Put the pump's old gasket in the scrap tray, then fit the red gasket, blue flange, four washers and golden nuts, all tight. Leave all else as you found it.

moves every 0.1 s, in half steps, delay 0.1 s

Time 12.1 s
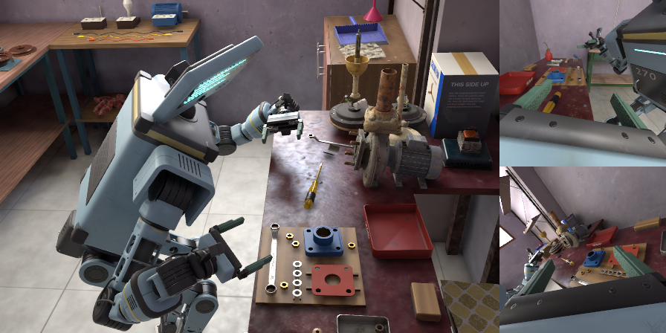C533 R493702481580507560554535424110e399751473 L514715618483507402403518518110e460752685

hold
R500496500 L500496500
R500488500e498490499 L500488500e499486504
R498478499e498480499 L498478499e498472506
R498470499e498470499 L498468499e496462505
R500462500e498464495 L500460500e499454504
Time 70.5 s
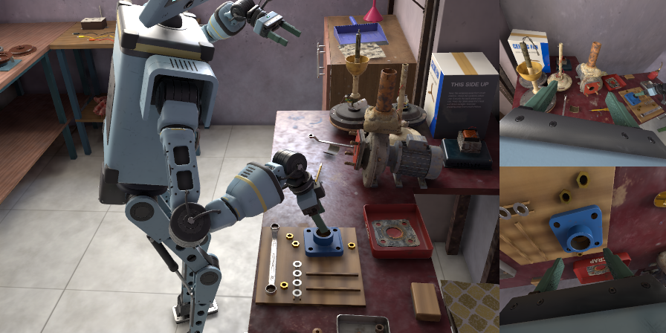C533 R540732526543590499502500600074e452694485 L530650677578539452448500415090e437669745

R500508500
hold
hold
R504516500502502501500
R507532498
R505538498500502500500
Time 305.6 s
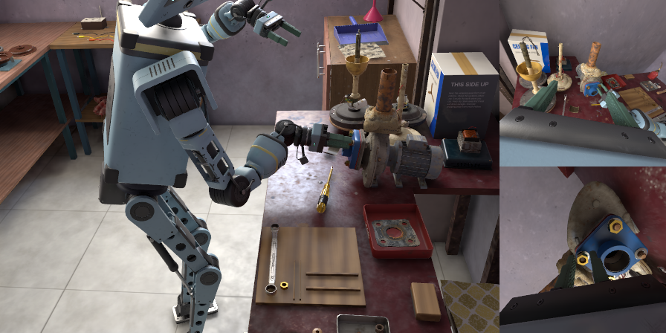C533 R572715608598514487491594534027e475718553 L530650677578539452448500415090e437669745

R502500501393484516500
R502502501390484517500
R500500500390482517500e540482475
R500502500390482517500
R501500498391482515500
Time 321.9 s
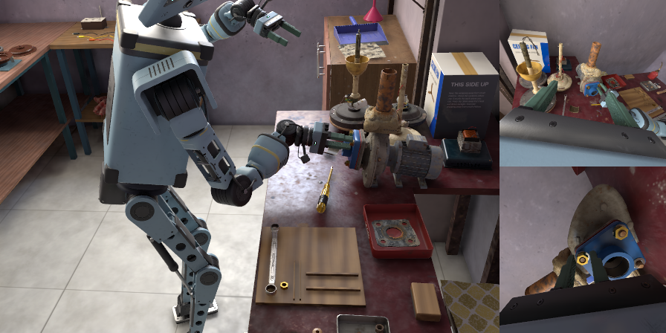C533 R573715608598515486487598515027e476717552 L530650677578539452448500415090e437669745

R500500500391482515500
R500502500390484517500
R499500502390482517500
R500500500393482516500
R501500498391482515500e540476479
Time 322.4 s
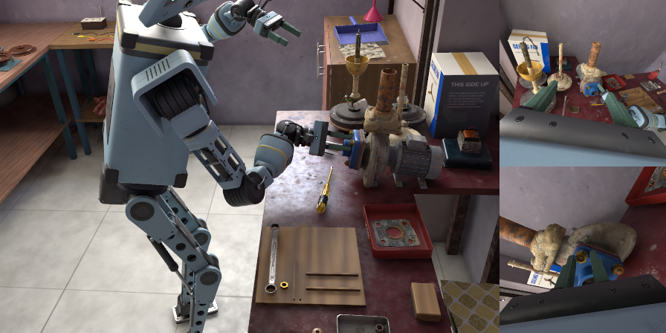C533 R573715608598514487481561423027e486713546 L530650677578539452448500415090e437669745

R500500500390484517500
R501500498392484517500
R500500500393482516500
R500500500393482516500
R500500500395484514500e541468488
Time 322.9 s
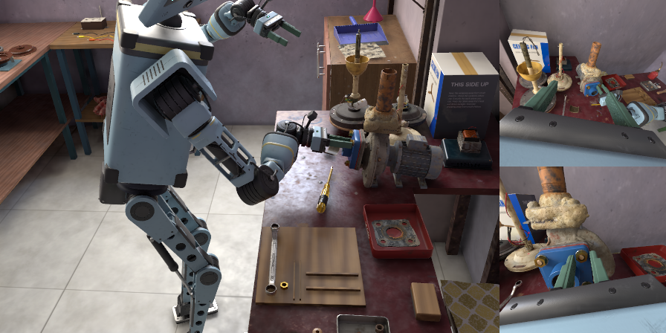C533 R573716608598515487495454411027e496706542 L530650677578539452448500415090e437669745

R501500498404486514500
R501500498442492509500
R500498500479496505500
R499500502497498501500
R500500500502500501487
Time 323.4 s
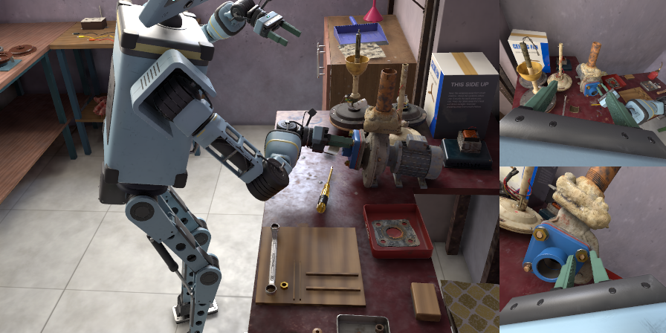C533 R573715608598515487502426433027e501701540 L530650677578539452448500415090e437669745

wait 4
R500500500500500500495
hold
hold
R500500500519502497500
R500500500542506493500
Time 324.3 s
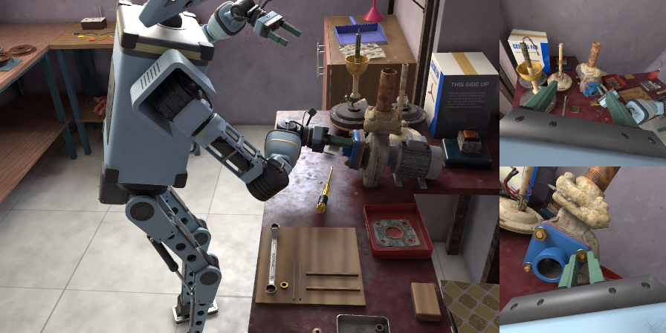C533 R573716608598515487502427432018e501702540 L530650677578539452448500415090e437669745

R500500500571512489500
R500500500596516486500
R500500500607518484500
R500498500607518484500
R501498498607518484500
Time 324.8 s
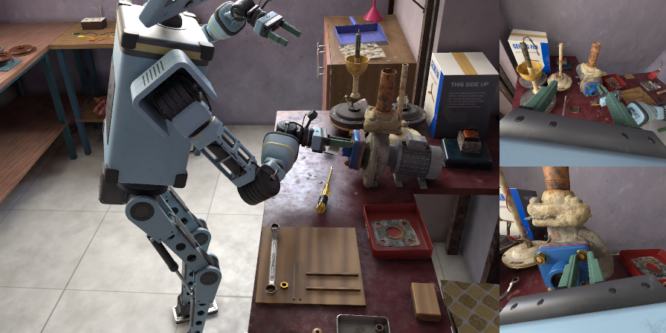C533 R573716609598515487486507401018e492709543 L530650677578539452448500415090e437669745

R501498498610518483500
R500498496610520483500e466520516
R500498496609520485500
R500500494609520485500
R500500494609520485500
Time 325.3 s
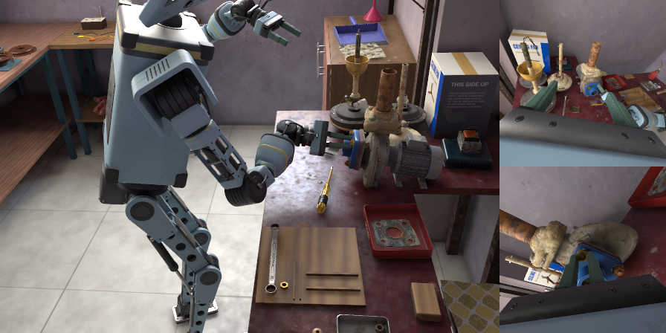C533 R573715609598515488481584449018e482715549 L530650677578539452448500415090e437669745

R499500491609520485500
R499502491607520486500
R499504491604520487500e470510521
R499504491595518488500
R499506491566512492500
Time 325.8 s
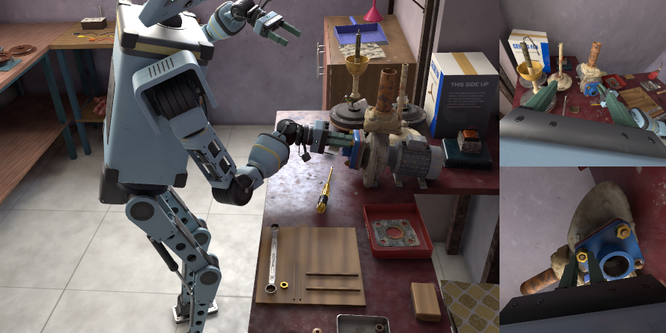C533 R573714609598514487493589546018e473718555 L530650677578539452448500415090e437669745

R499506491529508498510
R499508491478500506509
R498506493433492512500
R499498502406486514500
R499500504395484514500
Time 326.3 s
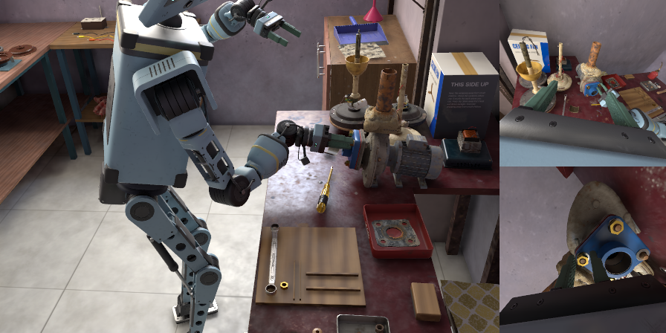C533 R573715608598514486491593536027e475717553 L530650677578539452448500415090e437669745

R499502502393482516500e539486472
R501500498390482517500
R503500499390482517500
R500500500393482516500
R499502502393484516500
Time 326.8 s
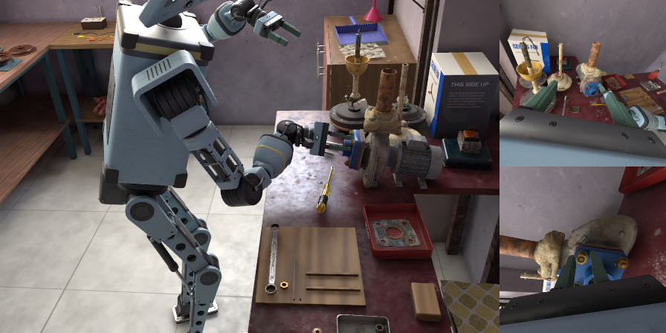C533 R573715608598514487481570431027e485713546 L530650677578539452448500415090e437669745

R500502500390484517500e540474481
R500500500390482517500
R501498498391482515500
R501500498391482515500
R500500500393484516500
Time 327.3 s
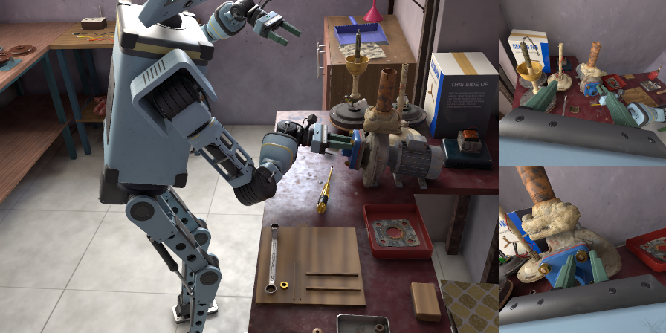C533 R573716608598514487489484402027e495706542 L530650677578539452448500415090e437669745

R500500500395484516500
R500500500402484515500
R501498498438490510500
hold
R500500500497500501500
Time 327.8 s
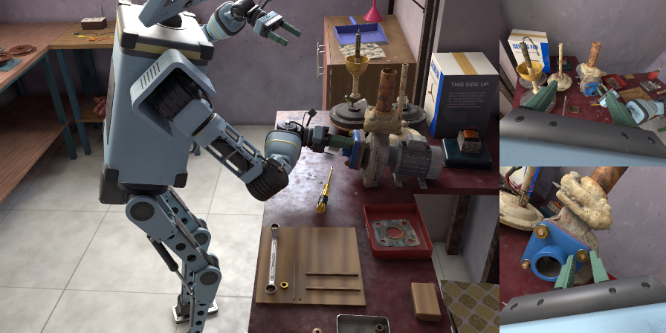C533 R573715608598515487504419441027e501701540 L530650677578539452448500415090e437669745

R499500502500500500473
hold
R500500500
hold
hold
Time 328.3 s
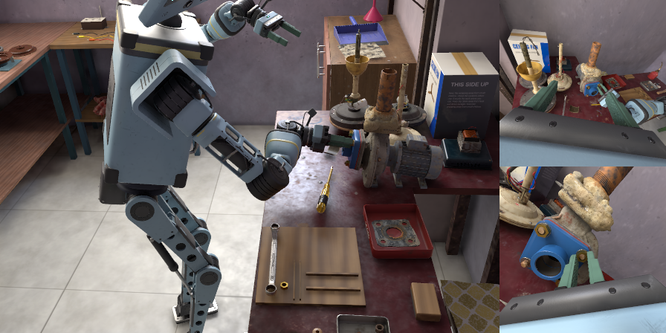C533 R573715608598515487504419441018e501701540 L530650677578539452448500415090e437669745

hold
R500500500523504496500
R500500500548508493500
R500502500575512489500e481518505
R502500501596514486500
R500500500607516486500
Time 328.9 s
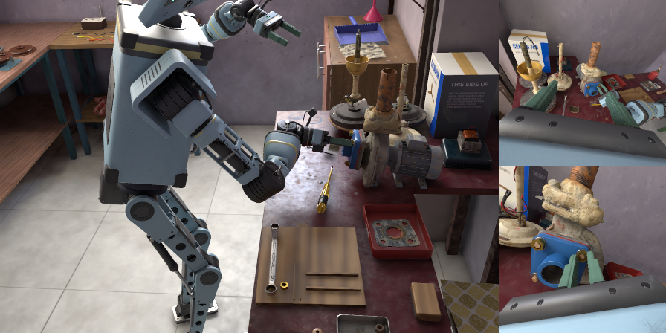C533 R573716608598515487494460409018e497705541 L530650677578539452448500415090e437669745

R500500500607518484500
R501500498603518485500
R501500498594516486500
R501500496573512490500
R500500496550510494500
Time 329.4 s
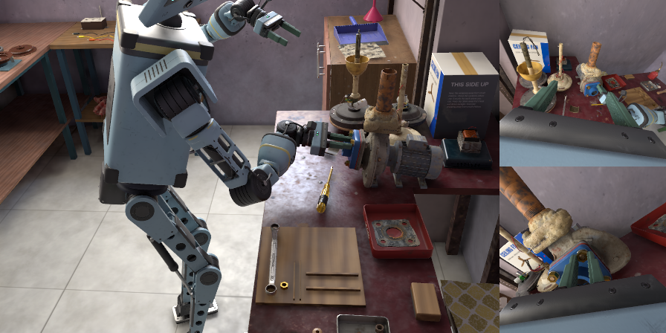C533 R573716609598514488482546413018e488712545 L530650677578539452448500415090e437669745

R500500496538508496500
R500500494536508495500
R500500494536508495500
R500500494535508494500
R500500494535508494500
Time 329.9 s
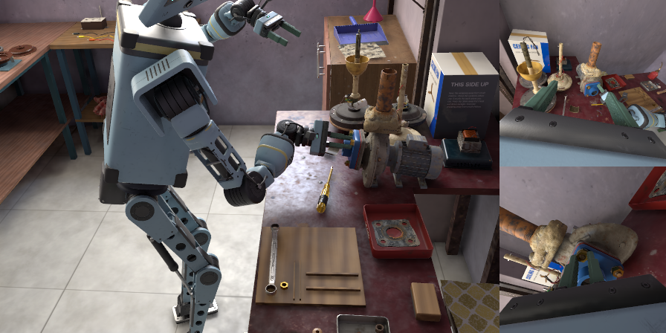C533 R573715609598514488481574435018e484714547 L530650677578539452448500415090e437669745

R500500494536508495500e494504504
R500502494538508496500
R500502494538508496500
R500502494534508496500
R500502494529508497500
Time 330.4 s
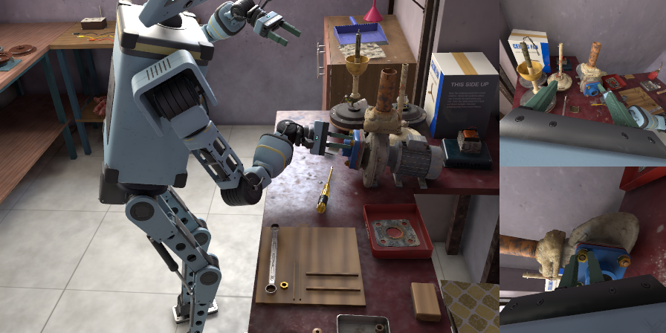C533 R573715609598514488482591463018e482715549 L530650677578539452448500415090e437669745

R500502494518506498500
hold
R500504494504502501500
hold
R501500498500500500500
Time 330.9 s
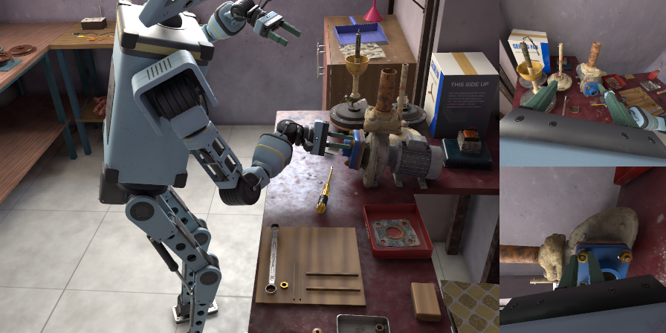C533 R573715609598514487483594469019e481715549 L530650677578539452448500415090e437669745

hold
hold
hold
R500500500500500500500
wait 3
R500500500500500500510
R500500500500500500508
hold
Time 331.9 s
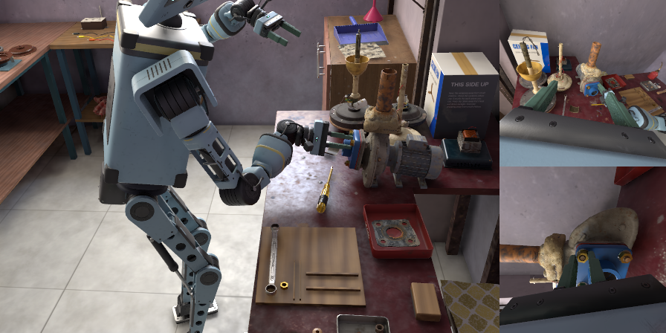C533 R573715609598514487483593469027e481715549 L530650677578539452448500415090e437669745

hold
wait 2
R476496501504502501500
R451492500
R434490499501500503500
R434490493500498506500
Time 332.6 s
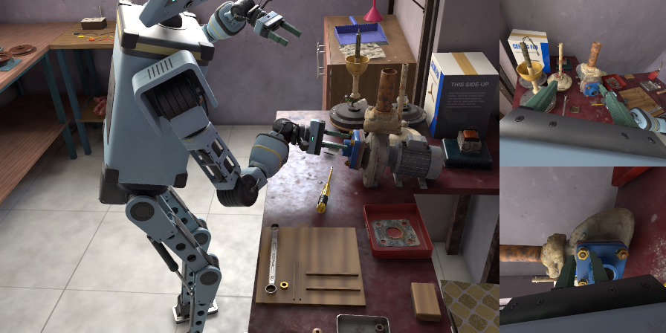C533 R564714609598515487481594471027e476717548 L530650677578539452448500415090e437669745

R450498474500496517500
R470508451497492529500
R486514438498488533500
R492516432499488536500e503490432
R494516433499488536500
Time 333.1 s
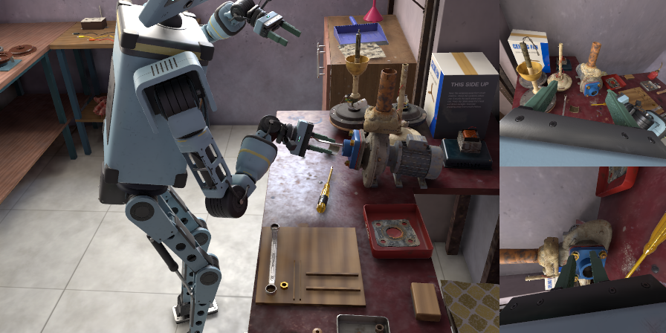C533 R556715596592540495461586467027e471718535 L530650677578539452448500415090e437669745

R494514433496488537500
R492516432496488537500
R491516432498488538500
R489516431498488538500
R486514428499488536500
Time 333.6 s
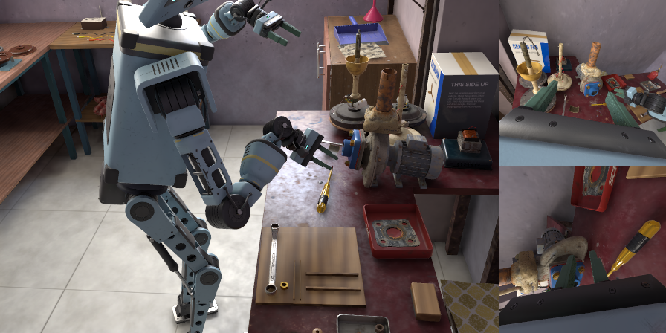C533 R554719580575566502441569459027e474712518 L530650677578539452448500415090e437669745

R481514424497488535500
R476514419496486537500
R472514414497486535500
R468514408495486535500
R461514403493484534500e473450427
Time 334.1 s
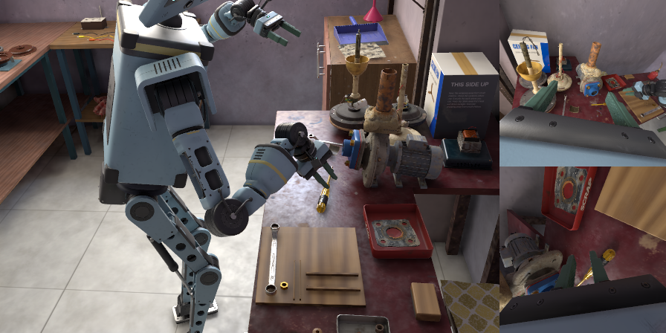C533 R547723555547588507427543448027e472701498 L530650677578539452448500415090e437669745

R456514399494482532500e464446428
R451514397495484528500e455442428
R448512398495484524500e451440433
R447508400494484521500e445442444
R445508401493484519500e440450457
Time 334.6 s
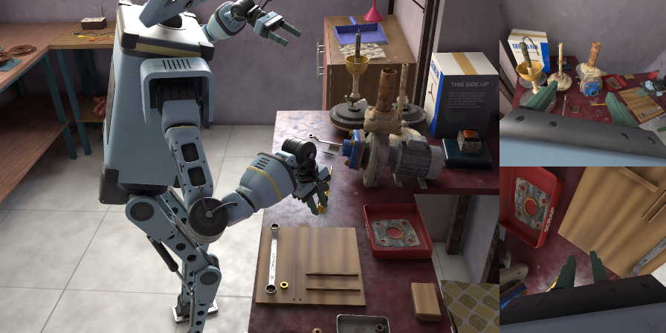C533 R536726530524597507427523435027e459686480 L530650677578539452448500415090e437669745

R443510400493486517500e433462467
R440512401494486515500e431474479
R440508401492484514500e432482488
R440508401492484514500
R442512402494486515500
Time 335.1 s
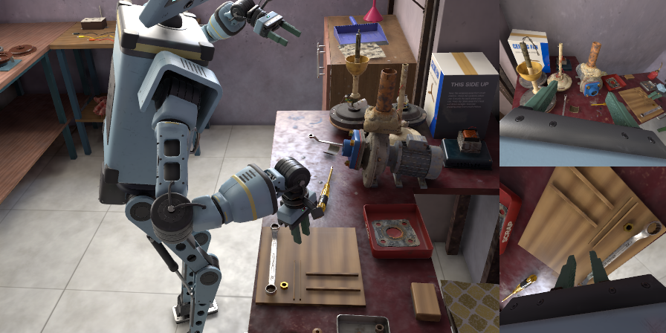C533 R519729501508600504437508423027e441678474 L530650677578539452448500415090e437669745

R446516408492486514500
R459534434494490510500
R477552461496494505500
R490558483
R496550494499500502500
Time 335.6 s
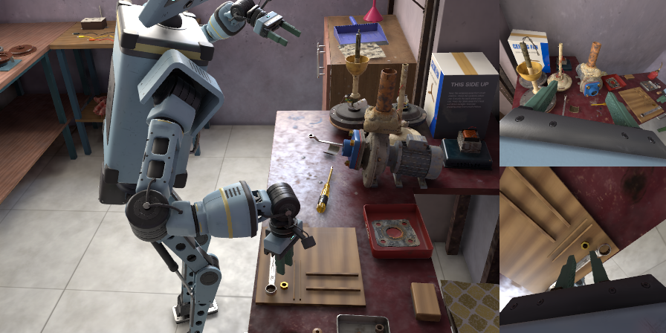C533 R510737486501600500443501418027e433677475 L530650677578539452448500415090e437669745

R500530500
hold
hold
hold
R499502502
R499506502500502500500
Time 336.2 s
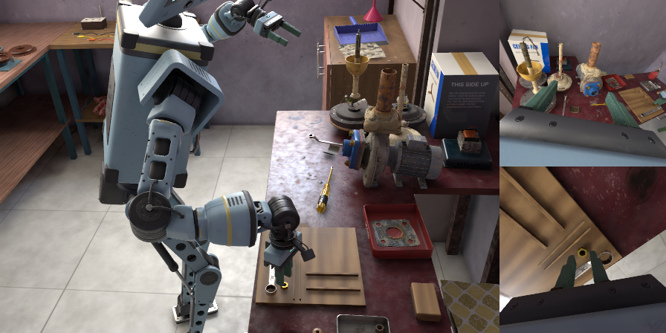C533 R510743485500600500443500418027e433678475 L530650677578539452448500415090e437669745

R502510501500504500500
R502512501498506499500
R500512500
R500510500500504500500
R500510500
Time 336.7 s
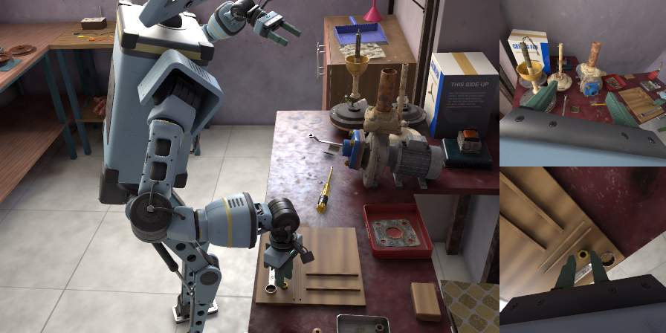C533 R510746486500600500439500420027e434679476 L530650677578539452448500415090e437669745

R500510500
R500512500
R500512500
R500508500
hold
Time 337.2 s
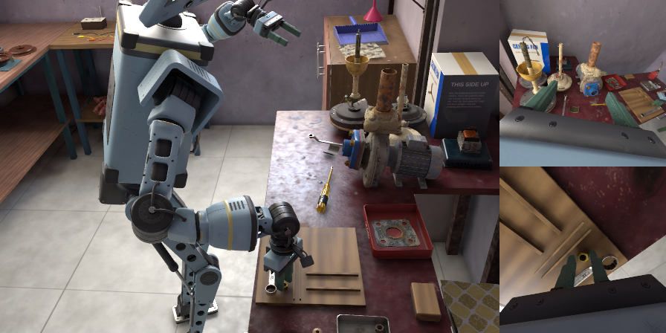C533 R510749486500600500439500421027e434680476 L530650677578539452448500415090e437669745

hold
R500500500500500500473
hold
hold
hold
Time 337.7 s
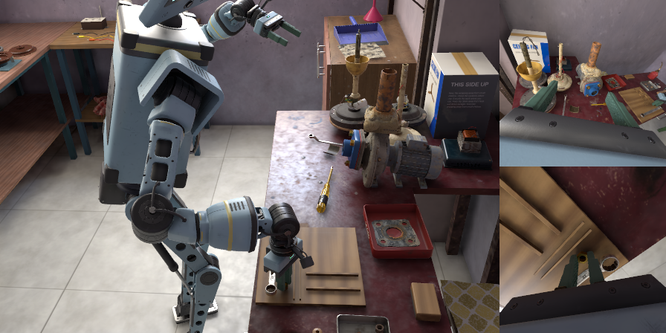C533 R510749486500600500439500421018e434680476 L530650677578539452448500415090e437669745

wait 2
R500476500
R502450501
R504436506498498499500e496488494
R507436514497496497500
R521452534494488493500
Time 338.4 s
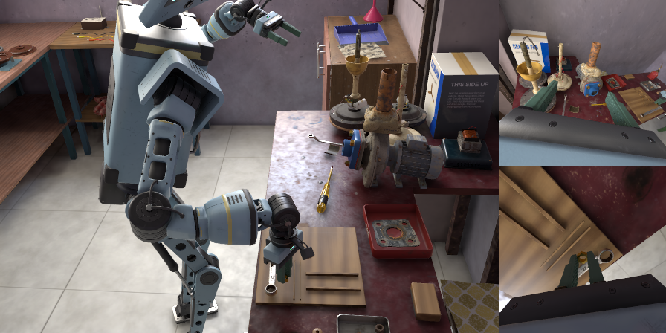C533 R510738486501600499440500420018e433677475 L530650677578539452448500415090e437669745

R536472555489478489500
R546488570487472484500
R550498576486470481500
R550502580486470481500
R550500580485470483500e574490497
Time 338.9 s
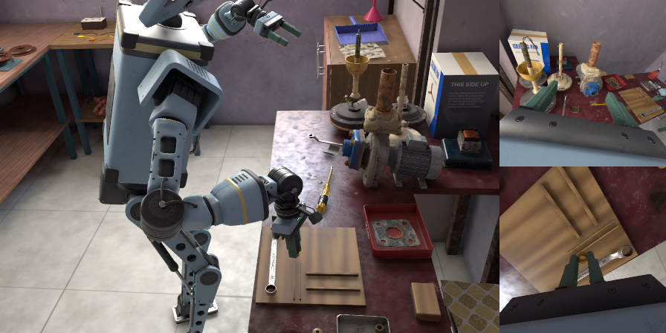C533 R521733503515598489459496409018e446674472 L530650677578539452448500415090e437669745

R550500580485470483500e578498505
R550500580486470481500e572516518
R548500579486470481500e560542533
R547500583485472483500e551562546
R544502584483472483500e547568555
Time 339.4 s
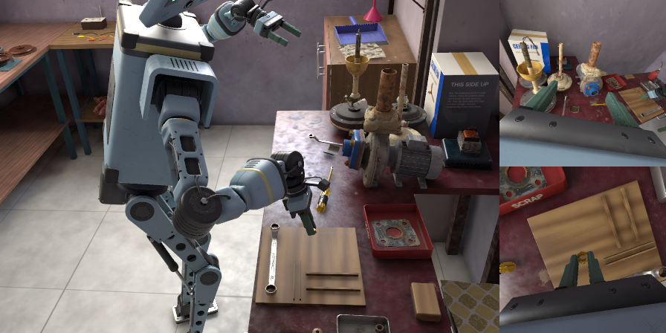C533 R534733524535592482484487402018e464681479 L530650677578539452448500415090e437669745

R541500585482472480500e542564557
R535500585481472482500e538560560
R534496587481472482500e538554562
R530498587481474482500
R527500588480476481500
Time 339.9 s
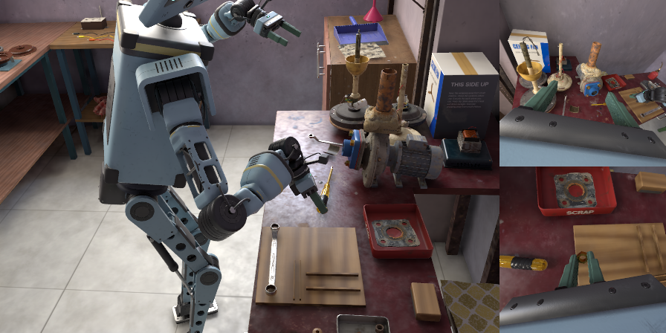C533 R545732550557579478507469405018e475697495 L530650677578539452448500415090e437669745

R525498589480476481500
R520498592480476481500
R515496592478478480500
R511496592478480480500
R507498595476480480500
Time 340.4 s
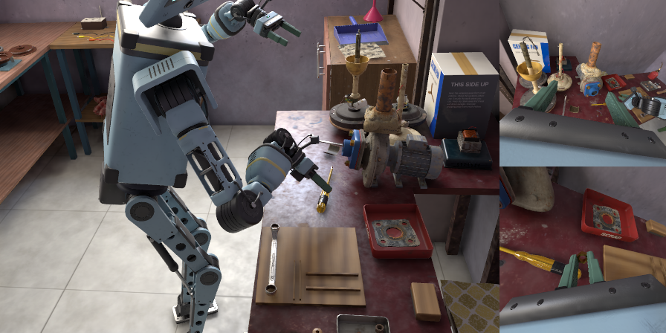C533 R550732572573564477517450415018e485705515 L530650677578539452448500415090e437669745

R505498597476480480500
R500496597476482480500
R496496597476482480500
R493496598475482477500
R495496599475482477500
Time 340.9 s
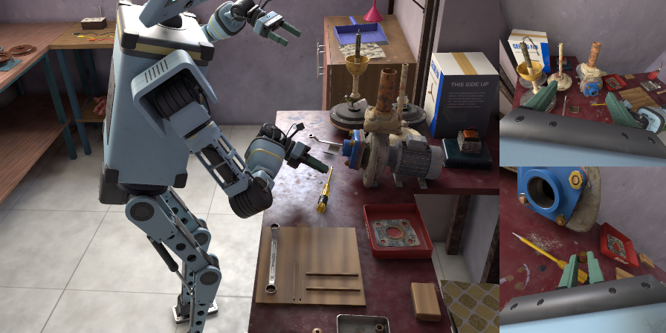C533 R550731598588543478518428433018e490709537 L530650677578539452448500415090e437669745

R494496601476484480500
R494496601476484480500
R501498595476484480500
R513504581480484481500
R537512549487490489500
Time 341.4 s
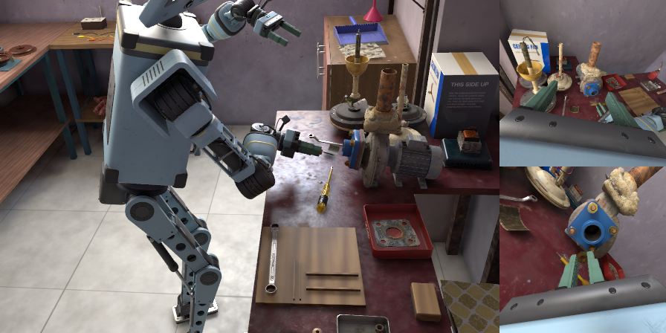C533 R550730625597519484510412454018e492708559 L530650677578539452448500415090e437669745

R555520518493494495500
R556522499
R546518492
R526510495
hold
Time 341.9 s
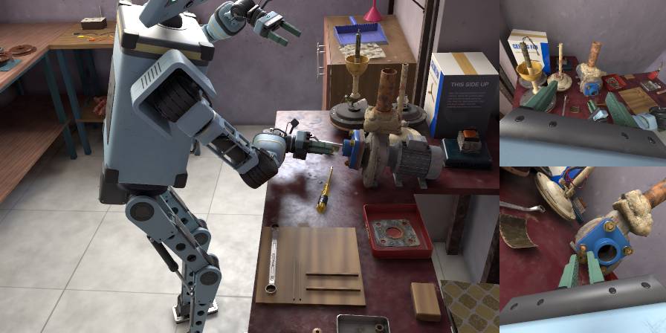C533 R562734628598514487508409459018e495706563 L530650677578539452448500415090e437669745

hold
hold
R518502492
R533506487
R535506488
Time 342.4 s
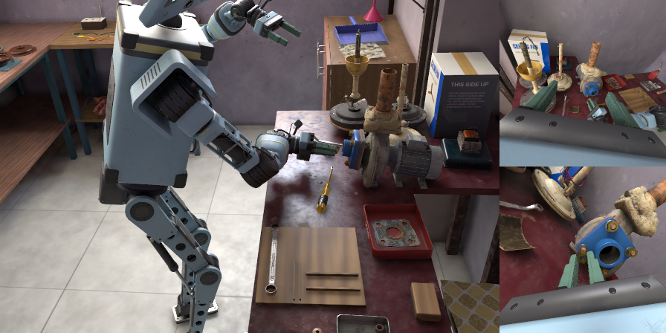C533 R566735627598515487508409459018e496705562 L530650677578539452448500415090e437669745

R526504493
R514502497
hold
hold
R500500500
R504500501
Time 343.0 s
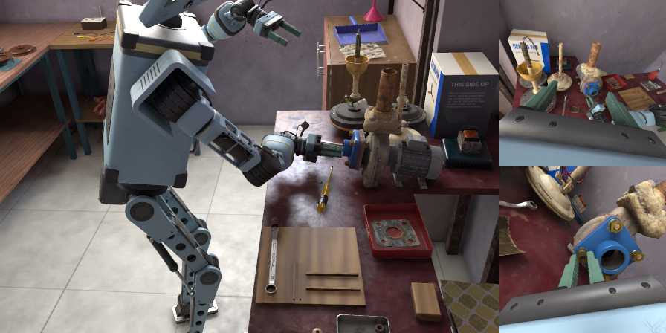C533 R569736626598515487508409459018e497704562 L530650677578539452448500415090e437669745

R508502501
R509502499
R500500500
hold
hold
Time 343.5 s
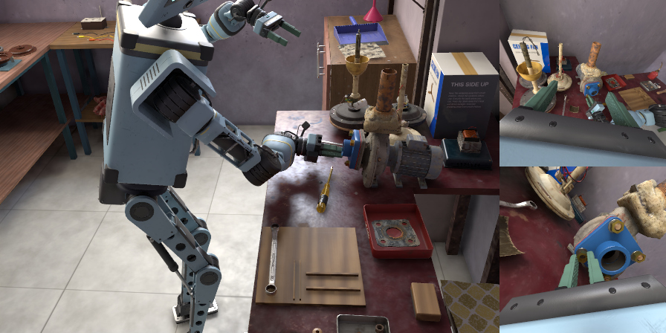C533 R570736626598515487508409459018e497704563 L530650677578539452448500415090e437669745

hold
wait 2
R500500500516502498500
R500500500536506495500
R500500500566512490500
R500500500593516487500
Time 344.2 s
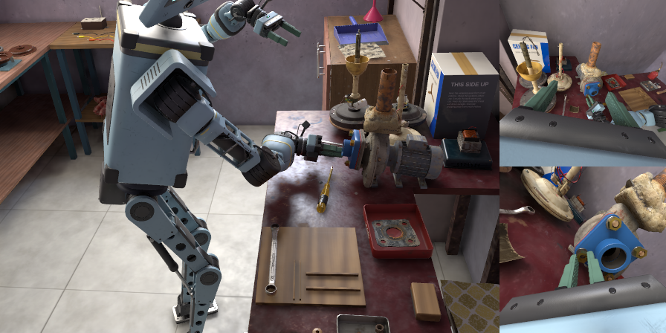C533 R570736626598515487504419442018e495705563 L530650677578539452448500415090e437669745

R502500501607518486500
R502500501609518485500
R502500501610518483500
R502500501609518485500
R502500501609518485500
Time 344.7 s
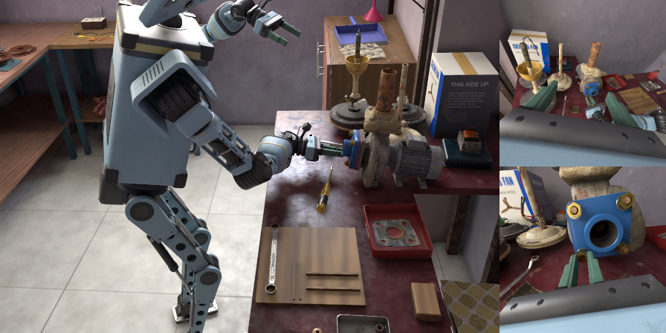C533 R570736626598515487486505401018e488710564 L530650677578539452448500415090e437669745

R503500499607518484500
R503500499609518485500e484508507
R503500499609518485500
R503500499609518485500
R503500499605518486500
